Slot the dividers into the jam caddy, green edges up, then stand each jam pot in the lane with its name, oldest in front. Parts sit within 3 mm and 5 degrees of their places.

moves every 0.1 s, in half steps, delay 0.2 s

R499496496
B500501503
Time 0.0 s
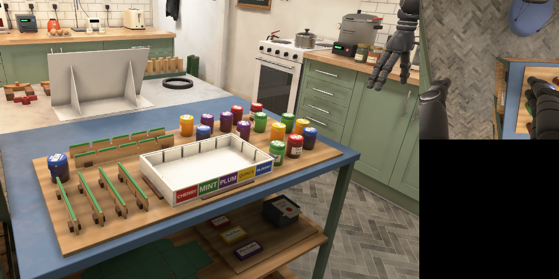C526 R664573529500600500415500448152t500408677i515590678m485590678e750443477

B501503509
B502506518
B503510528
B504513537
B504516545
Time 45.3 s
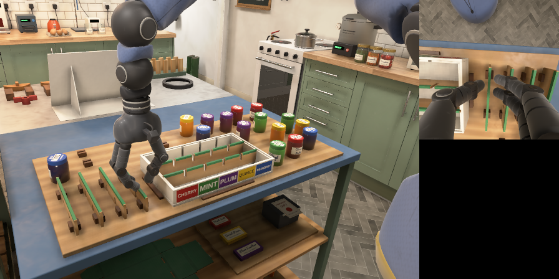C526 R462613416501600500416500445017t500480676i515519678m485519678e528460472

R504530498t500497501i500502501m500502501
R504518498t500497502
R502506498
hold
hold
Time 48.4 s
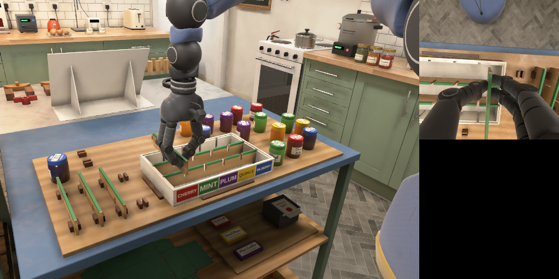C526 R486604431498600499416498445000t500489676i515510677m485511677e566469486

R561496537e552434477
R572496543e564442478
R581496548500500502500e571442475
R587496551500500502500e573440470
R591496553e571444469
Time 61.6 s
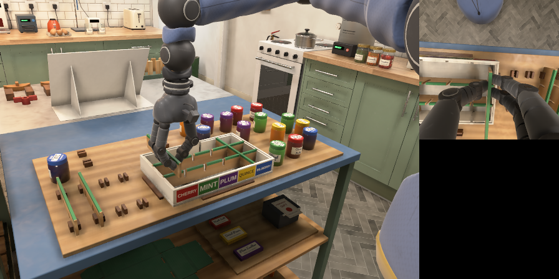C526 R481604428497600498416497445000t500489676i515511677m485511677e567495492

R523496509e524456497
R535498518
R543496525500500502500
R545496524
R550494530
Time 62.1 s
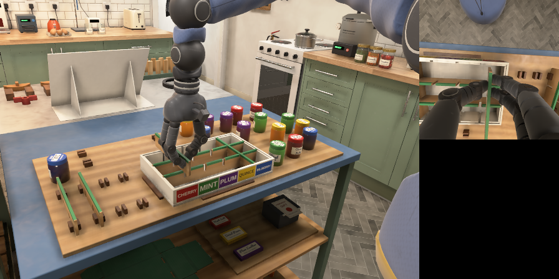C526 R488604432498600499416497445000t500489676i515511677m485511677e573485491

R566496540
R581496548498500502500
R587496551
R585496550498502502500
R570498539
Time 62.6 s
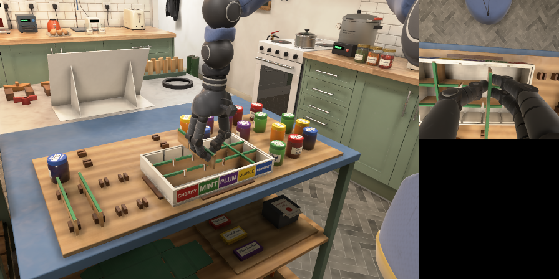C526 R505604443496600498416496445000t500489676i515511677m485511677e587458484

R550500530
R533504518
R515508508
R506510501
R502510498
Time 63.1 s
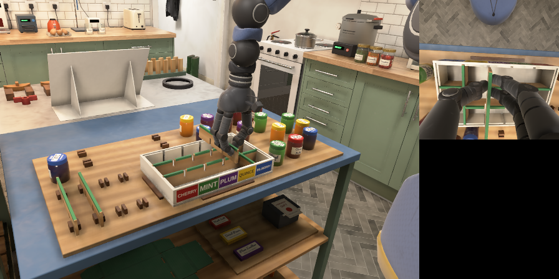C526 R519605451495600497416495446000t500489676i515511677m485511677e601445476

hold
hold
hold
R502496498500500502500
R502498498
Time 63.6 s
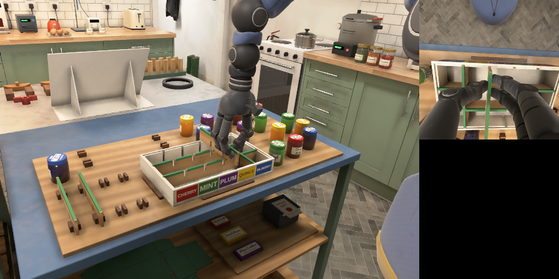C526 R520607452496600497416495446000t500489676i515511677m485511677e600446477

hold
hold
hold
R500500498500498500500
R500506500498498500500
R502508498
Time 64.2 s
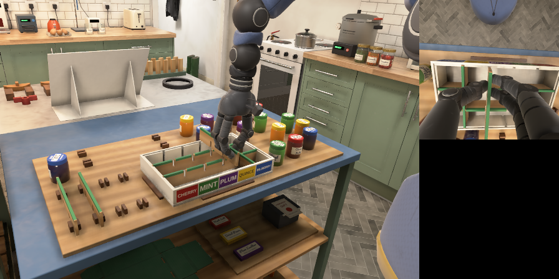C526 R519607452495600497416494446000t500489676i515511677m485511677e600446477

R501506496
R500504498
R500504502
R502502504t500527485i500476488m500476488
hold
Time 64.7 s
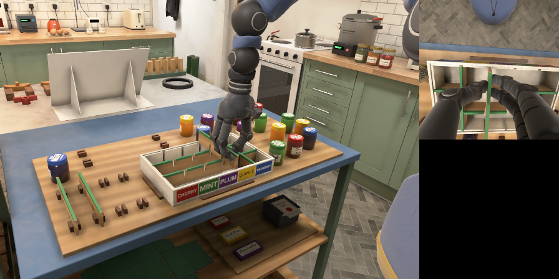C526 R519610452495600496417494445000t500489676i515511677m485511677e599448478

R501500496
R499502492
R499504496
R502504500
R502504500
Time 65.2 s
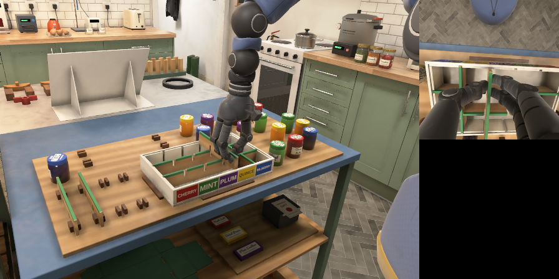C526 R519611451495600496417494445000t500489676i515511677m485511677e599449478

hold
R502498498
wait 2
R502510498
R502524498
R502530500
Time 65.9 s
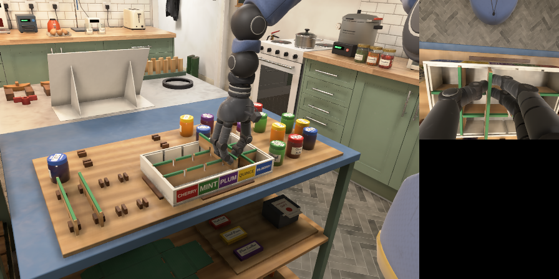C526 R519612452495600496417494445000t500489676i515511677m485511677e598450479

R502528498
R502522498
R502514498
R502506498
hold
